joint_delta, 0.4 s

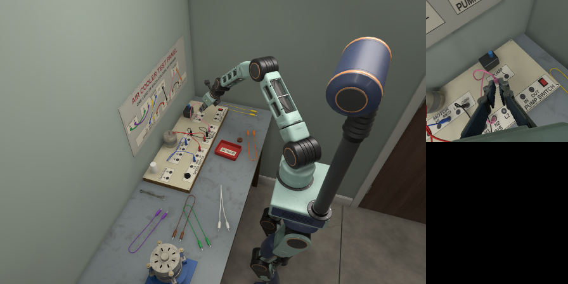R joints 47 53 9 83 15 14 -35, 602 -436 131, 50 -20 -84, -38 -92 0, 11. Torso joints 429. Base. Camera 89 813 1245, 24 -65 -72, -95 -32 -2

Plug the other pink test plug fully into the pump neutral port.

R551566572499493405453489 B500500500
